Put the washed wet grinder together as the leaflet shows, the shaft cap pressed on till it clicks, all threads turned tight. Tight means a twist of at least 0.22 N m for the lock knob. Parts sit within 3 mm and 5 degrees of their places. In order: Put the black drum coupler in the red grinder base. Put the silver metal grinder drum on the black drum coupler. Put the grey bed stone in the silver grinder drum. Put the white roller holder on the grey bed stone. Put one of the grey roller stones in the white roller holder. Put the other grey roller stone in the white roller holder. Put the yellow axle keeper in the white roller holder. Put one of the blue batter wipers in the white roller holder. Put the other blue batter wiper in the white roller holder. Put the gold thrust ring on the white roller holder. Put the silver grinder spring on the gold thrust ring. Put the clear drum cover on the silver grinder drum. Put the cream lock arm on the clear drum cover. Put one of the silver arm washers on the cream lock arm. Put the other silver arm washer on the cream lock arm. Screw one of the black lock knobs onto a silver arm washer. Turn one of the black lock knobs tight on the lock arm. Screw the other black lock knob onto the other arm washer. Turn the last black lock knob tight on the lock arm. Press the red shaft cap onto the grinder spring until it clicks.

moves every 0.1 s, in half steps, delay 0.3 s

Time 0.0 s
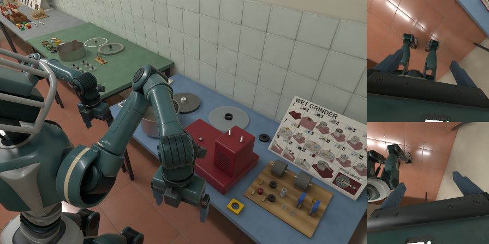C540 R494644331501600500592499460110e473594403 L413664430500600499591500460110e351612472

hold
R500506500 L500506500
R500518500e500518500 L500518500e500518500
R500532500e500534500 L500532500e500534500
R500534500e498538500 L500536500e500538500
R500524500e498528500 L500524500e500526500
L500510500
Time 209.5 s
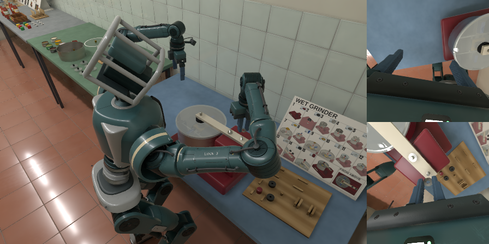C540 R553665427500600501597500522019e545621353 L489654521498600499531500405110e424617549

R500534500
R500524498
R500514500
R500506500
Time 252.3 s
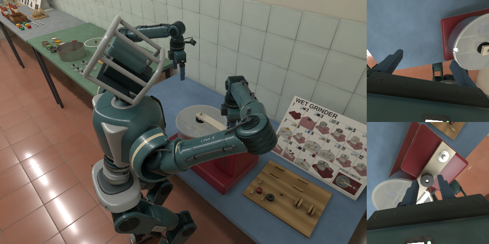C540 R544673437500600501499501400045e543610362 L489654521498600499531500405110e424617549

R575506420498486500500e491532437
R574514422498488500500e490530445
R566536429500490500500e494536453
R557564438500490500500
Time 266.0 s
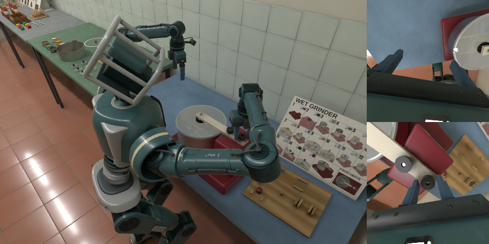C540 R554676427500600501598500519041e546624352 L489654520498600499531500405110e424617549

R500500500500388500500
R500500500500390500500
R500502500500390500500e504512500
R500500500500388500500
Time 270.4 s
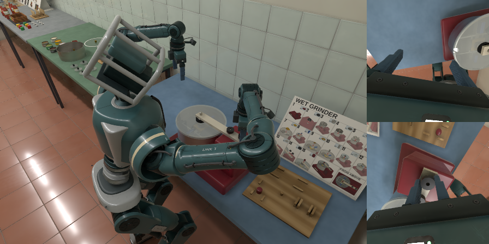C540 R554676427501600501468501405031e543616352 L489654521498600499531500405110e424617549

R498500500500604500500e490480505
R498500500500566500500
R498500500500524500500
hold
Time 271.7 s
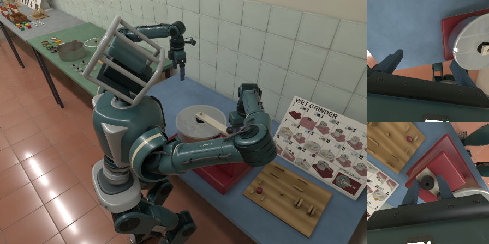C540 R553676427501600500403501477042e540611353 L489654520498600499531500405110e424617549

R502500498500390500500
R502500500500390500500
R500502502500390500500e506516498
R500500500500388500500
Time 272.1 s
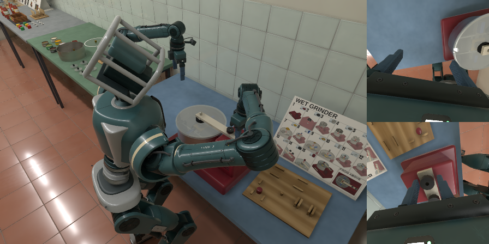C540 R554676427501600501435501424042e542615352 L489654520498600499531500405110e424617549

R500500500500388500500
R502500500500390500500e506512498
R502500500498388500500
R500500500500388500500
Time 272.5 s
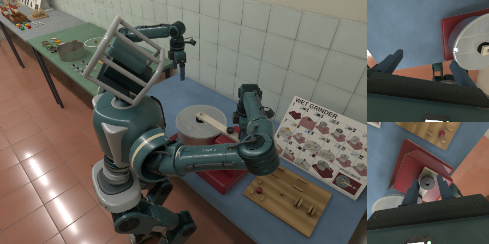C540 R553676427501600501502501400042e543618352 L489654521498600499531500405110e424617549

R500500500500388500500
R500500500500390500500e504510502
R500500502500390500500
R500500502500388500500
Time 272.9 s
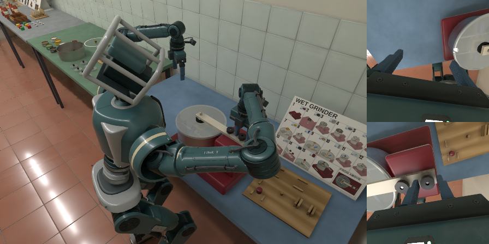C540 R554676427500600501574500433042e545621351 L489654521498600499531500405110e424617549

R500500500500388500500e506512502
R500500500500390498500
R500500500500390498500
R500502500500388500500e504510502
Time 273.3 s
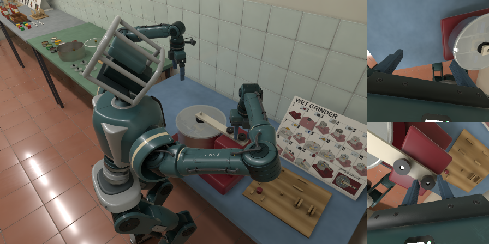C540 R554676427500600501600500509042e546624352 L489654521498600499531500405110e424617549

R500500500500388500500
R498500500500388500500
R498500500500390500500e504510502
R500500500500390500500
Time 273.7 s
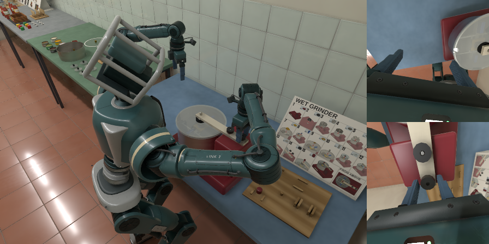C540 R554676427500600500561500579042e547627352 L489654520498600499531500405110e424617549

R500500500500388498500
R500500500500388498500e502508500
R500500500500388500500
R498500500500388500500
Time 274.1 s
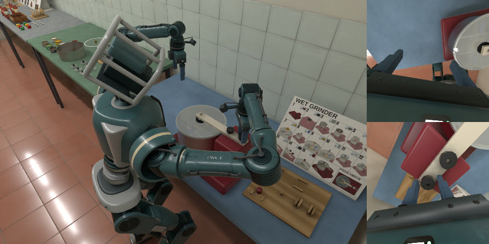C540 R553676427500600500484500599042e548629352 L489654520498600499531500405110e424617549

R500500500500398500500e502508500
R500500500500434500500
R500500500
hold
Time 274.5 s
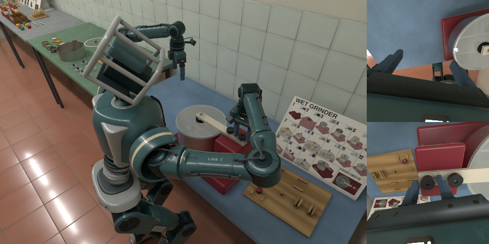C540 R553676427500600500416500555042e549632352 L489654521498600499531500405110e424617549

R500500500500500500460
R500500500
hold
hold
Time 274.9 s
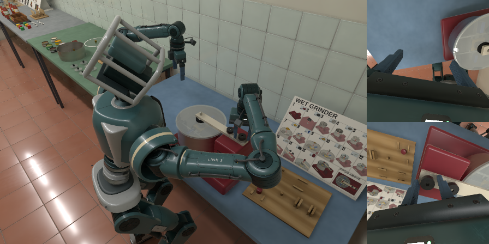C540 R553676427500600500404500528042e549632352 L489654520498600499531500405110e424617549

R498500500500508500500
R498500500500546500500
R500500500500588500500
R500500500500608500500e496484502
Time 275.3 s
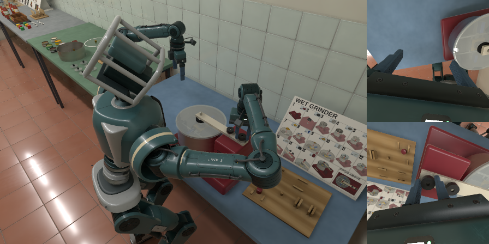C540 R554676427501600500404501529031e549632352 L489654520498600499531500405110e424617549

R500500500500610500500
R500500500500612500500
R500500500500612500500e496486500
R500500500500612500500
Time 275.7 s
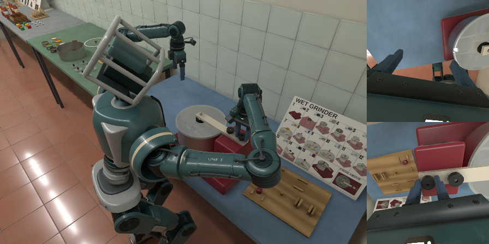C540 R553676427501600500432500573031e548631352 L489654520498600499531500405110e424617549

R500500500500612500500
R502500500500612500500
R502500500500612500500e496488498
R502500500500610500500
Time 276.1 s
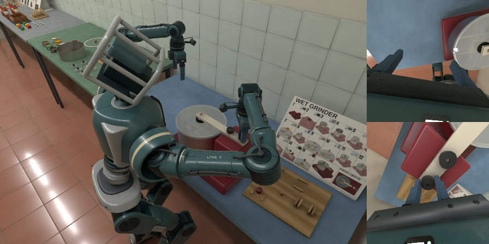C540 R553676427500600500507500600031e548628352 L489654521498600499531500405110e424617549

R502500498500610500500e494484498
R502500498502612500500
R502500498500612500500
R500500498500612500500e494488498
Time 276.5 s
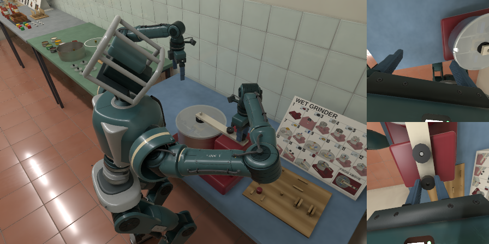C540 R553676427500600500578500563031e547626352 L489654520498600499531500405110e424617549

R500500498500612500500
R500500498500612500500e492482497
R500500496500612500500
R500500496500612500500
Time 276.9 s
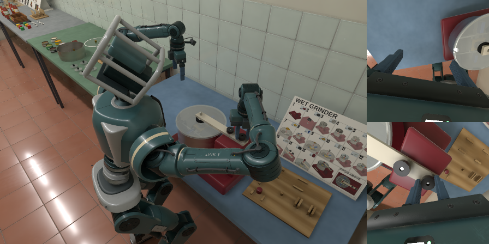C540 R554676427500600501599500485031e546623352 L489654521498600499531500405110e424617549

R498500498500610500500e492484499
R498500498500610500500
R498500498500612500500e492482499
R498500498500612500500
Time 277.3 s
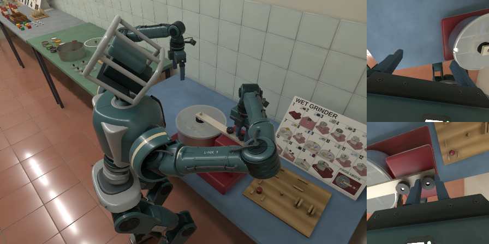C540 R554676427500600501556500417031e545620352 L489654521498600499531500405110e424617549

R498500498500610500500e492480501
R498500498500610500500
R498500498500612500500
R498500500500612500500e490480503
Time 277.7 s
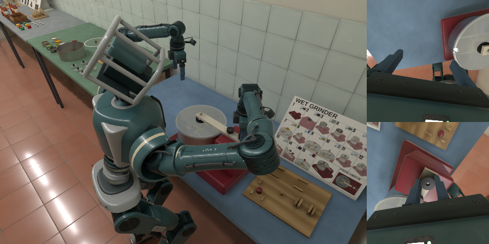C540 R554676427501600500478501402031e543617352 L489654521498600499531500405110e424617549

R498500500500604500500
R498500500500566500500
hold
R498500500500504500500
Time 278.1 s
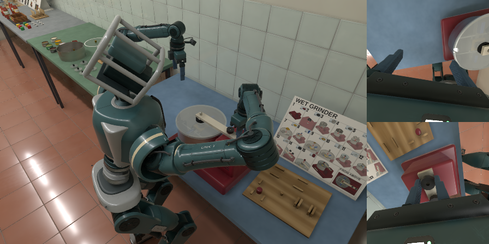C540 R554676427501600500414501450031e541613353 L489654520498600499531500405110e424617549

hold
hold
R498500500500500500511
hold
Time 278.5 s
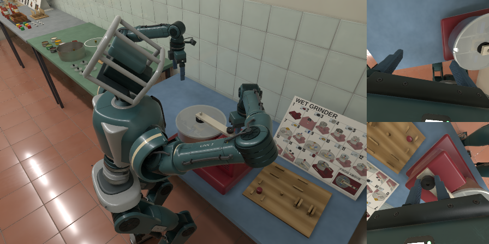C540 R554676427501600500403501477031e541611353 L489654520498600499531500405110e424617549

hold
hold
R500500500500492500500
R500500500500454500500e502504496
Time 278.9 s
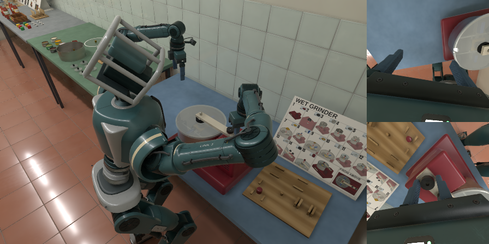C540 R553676427501600500403501478042e541611353 L489654520498600499531500405110e424617549

R500500500500412500500
R500500500500392500500
R502502498500390500500e506518494
R502500500500388500500
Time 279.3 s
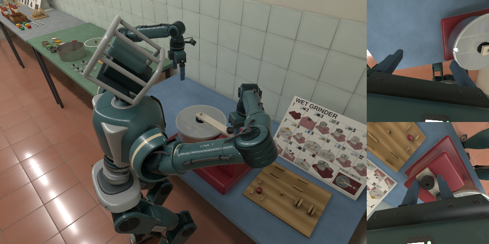C540 R553676427501600500407501464042e541612353 L489654520498600499531500405110e424617549

R500500500500388500500
R500500500500390500500e506516496
R500500500500390500500
R500500500500388500500
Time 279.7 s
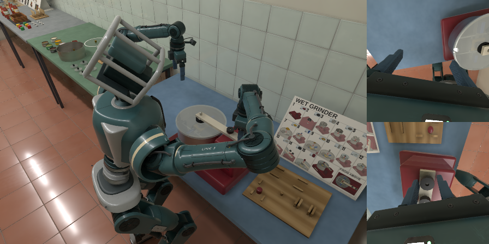C540 R554676427501600501462501408042e543616352 L489654520498600499531500405110e424617549

R502500500500388500500e506514500
R502500500500388500500
R500500500498390500500
R500502500500390500500e506512502
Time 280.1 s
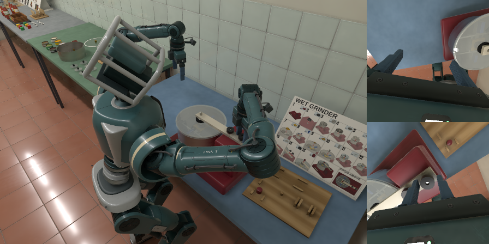C540 R553676427501600501541501409042e544620351 L489654520498600499531500405110e424617549

R500500502500390500500
R500500500500388500500
R500500500500388500500e504510502
R500500500500388500500
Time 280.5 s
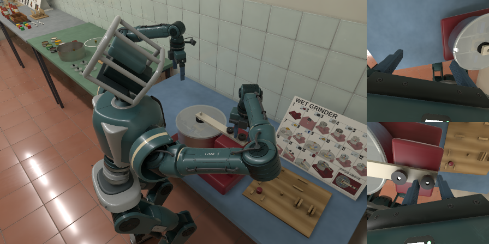C540 R554676427500600501595500468042e546623352 L489654520498600499531500405110e424617549

R500500502500388498500
R500500500500388500500
R500500500500390500500e504508502
R500500500500390500500
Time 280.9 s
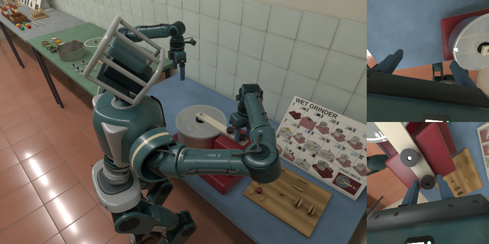C540 R554676427500600500588500548042e547625352 L489654520498600499531500405110e424617549

R498500500500388500500
R498500500500388500500e502508500
R500500500500388498500
R500500500500388498500
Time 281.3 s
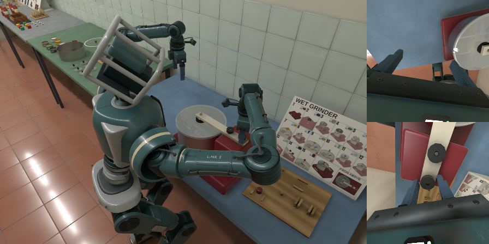C540 R554676427500600500525500597042e548628352 L489654520498600499531500405110e424617549

R500502500500390500500e502508500
R500500500500390500500
R500500500500396500500
R500500498500434500500
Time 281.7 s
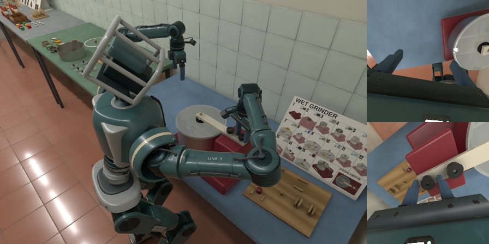C540 R553676427501600500445501584042e548631352 L489654521498600499531500405110e424617549

R500500500500476500500
hold
R500500500500500500460
R500500500
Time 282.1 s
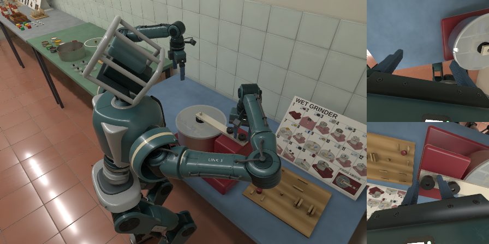C540 R553676427501600500405501530042e549632352 L489654520498600499531500405110e424617549

hold
hold
hold
hold
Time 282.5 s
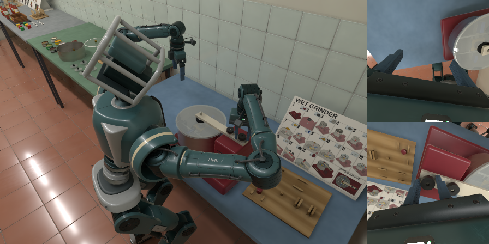C540 R553676427501600500404501529031e549633352 L489654520498600499531500405110e424617549

R500500500500508500500
R500500500500546500500
R500500500500586500500e496486498
R500500502500606500500
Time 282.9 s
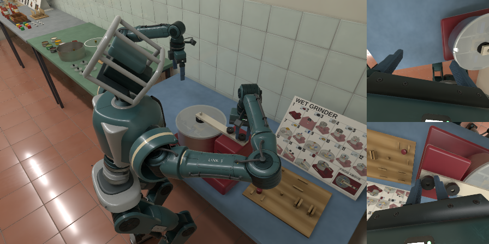C540 R553676427501600500404501529029e549633352 L489654520498600499531500405110e424617549

R500500502500612500500
R500500502500612500500e496486498
R500500500500612500500
R500500500500612500500
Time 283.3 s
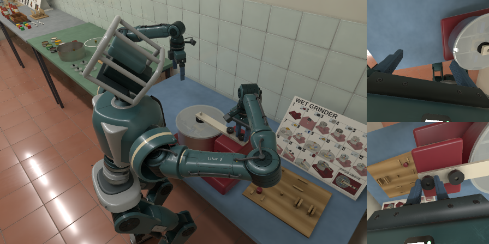C540 R553676427501600500439501580029e548631352 L489654520498600499531500405110e424617549

R502500500500612500500
R502500500502610500500e494486498
R502500500502612500500
R502500500502612500500
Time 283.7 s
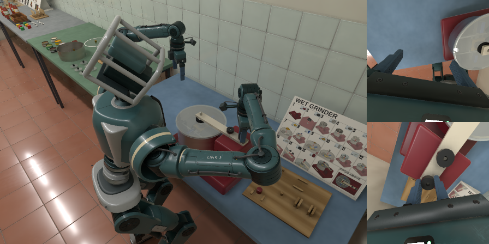C540 R553676427500600500527500596029e548628352 L489654521498600499531500405110e424617549

R502500498502612500500e494488496
R502500498502612500500
R502500498500612500500
R502500498500612500500e494488496
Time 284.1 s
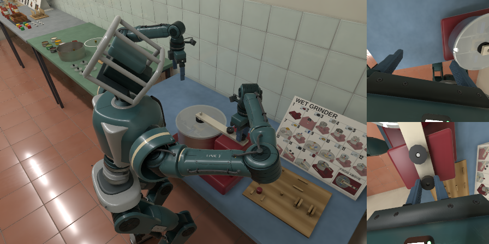C540 R553676427500600500584500554029e547626352 L489654521498600499531500405110e424617549

R500500496500612498500
R500500496500612498500e492484495
R500500496500610500500
R500500496500610500500e492484497
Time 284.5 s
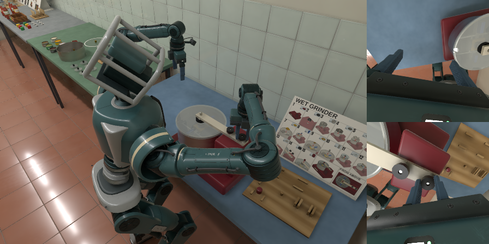C540 R554676427500600500597500475029e546624352 L489654521498600499531500405110e424617549

R498500496500612498500
R498500498500612500500
R498500498500610500500e492482501
R498500498500610500500
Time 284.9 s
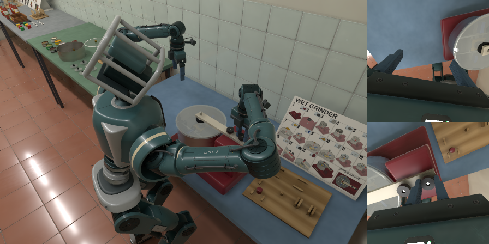C540 R554676427500600501548501412029e545620352 L489654521498600499531500405110e424617549

R498500498500612500500
R496500498500612500500e492480503
R496500498500612500500
R498500500500612500500e490478505
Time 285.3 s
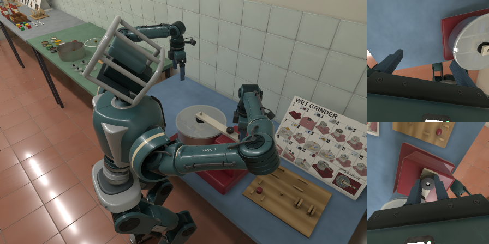C540 R554676427501600501468501405029e543617352 L489654521498600499531500405110e424617549

R498500500500604500500
R498500500500566500500
R498500500500524500500
hold
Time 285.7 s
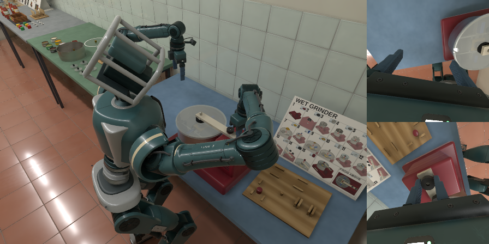C540 R554676427501600500409501459029e541613353 L489654520498600499531500405110e424617549

hold
R498500500500500500512
hold
hold
hold
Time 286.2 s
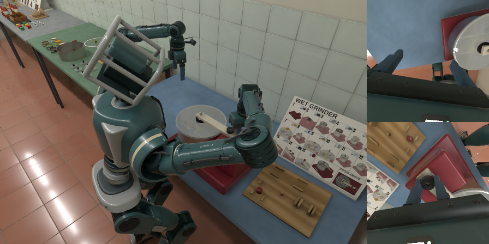C540 R554676427501600500403501477029e541612353 L489654520498600499531500405110e424617549

R500500500500474500500
R500500500500432500500e504510496
R500500500500400500500
R502500500500390500500
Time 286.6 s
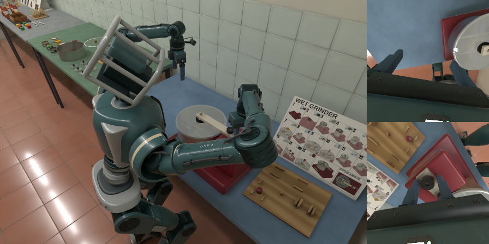C540 R553676427501600500403501477041e541612353 L489654520498600499531500405110e424617549

R502500500500388500500e508516497
R502500500500388500500
R500500500500388500500
R500502500500390500500e506516498
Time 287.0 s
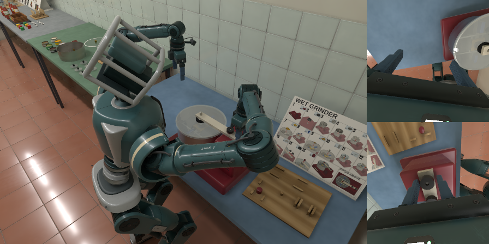C540 R553676427501600501435501424041e542615352 L489654520498600499531500405110e424617549

R500500500500390500500
R500500500500388500500
R500500500498388500500e506514500
R502500500500390500500
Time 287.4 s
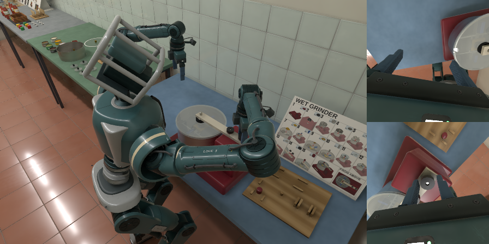C540 R554677427500600501512501401041e544619352 L489654520498600499531500405110e424617549

R500500502500390500500e504510500
R500500500500388500500
R500500500500388498500
R500500500500388498500e506514500
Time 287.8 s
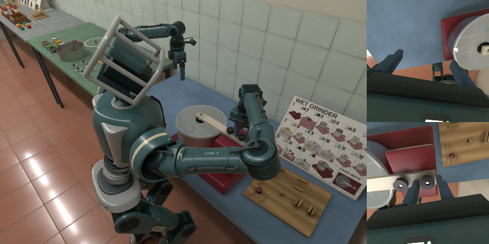C540 R554676427500600501581500441041e545622352 L489654520498600499531500405110e424617549

R500502500500390500500
R500500500498390500500e504508502
R500500500498388500500
R500500502500388500500e504508502
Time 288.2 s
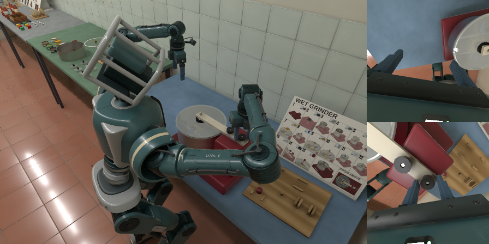C540 R554676427500600501598500519041e546625352 L489654520498600499531500405110e424617549

R500500500500388500500
R500500500500390500500
R498500500500390500500e502508500
R500500500500388500500
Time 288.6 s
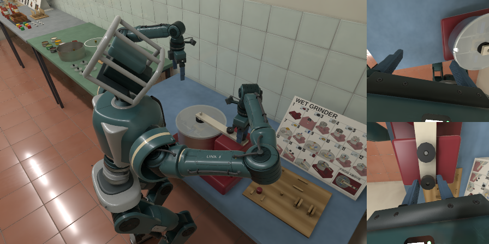C540 R554676427500600500553500585041e547627352 L489654521498600499531500405110e424617549

R500500500500388500500
R500502500500388500500e502508500
R500500500500390500500
R498500498500390500500
